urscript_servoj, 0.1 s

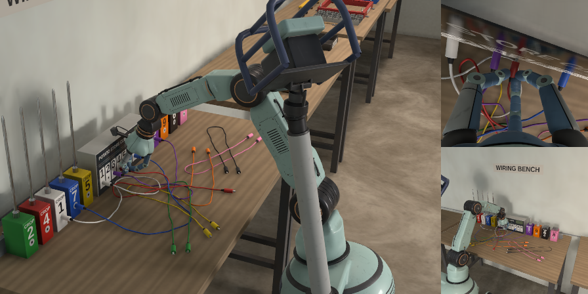R joints 5 15 92 4 38 96, 597 -38 46, 39 0 -92, -21 -98 -8, 4, tips 0 -16 145, 7 5 145, -3 5 141. Torso joints 80. Base. Camera -301 1491 1005, 32 -84 -45, -93 -37 3
servoj([0.0790, 0.2601, 1.6010, 0.0725, 0.6562, 1.6728])
rq_move(247)
set_thumb([0.000, -0.016, 0.145])
set_index([0.007, 0.005, 0.145])
set_middle([-0.003, 0.005, 0.141])
set_torso([0.080])
set_base([0.000, 0.000, 0.0000])

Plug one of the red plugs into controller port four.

servoj([0.0776, 0.2823, 1.5662, 0.0704, 0.6652, 1.6759])
rq_move(221)
set_thumb([0.000, 0.009, 0.130])
set_index([-0.023, -0.013, 0.117])
set_middle([0.019, -0.010, 0.121])
set_base([0.000, 0.000, -0.0001])
